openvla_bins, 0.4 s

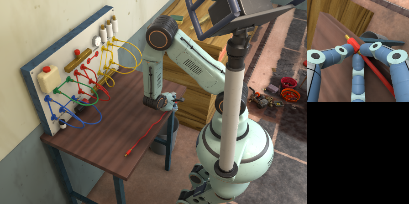R 103 5 1567, 41 5 91, -38 92 12, 7, tips 0 -16 147, 13 5 146, -4 3 144. Base. Camera 1948, 1 -72 -70

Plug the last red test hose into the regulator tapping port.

128 125 125 128 128 128 5 128 128 128 128 128 128 127 126 128 128 128 128
